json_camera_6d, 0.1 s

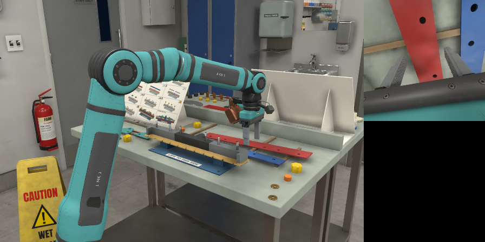R 273 70 1251, 6 96 27, -65 24 -72, 74. Base. Camera 477, -3 -95 -30
{"arm": {"position": [0.273, 0.070, 1.251], "rotation": [0.757, 0.135, -0.639, -0.651, 0.242, -0.720], "gripper": 0.074}, "base": [0.000, 0.000, 0.000]}

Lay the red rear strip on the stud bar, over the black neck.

{"arm": {"position": [0.274, 0.081, 1.253], "rotation": [0.757, 0.135, -0.639, -0.651, 0.242, -0.720], "gripper": 0.074}, "base": [0.000, 0.000, 0.000]}
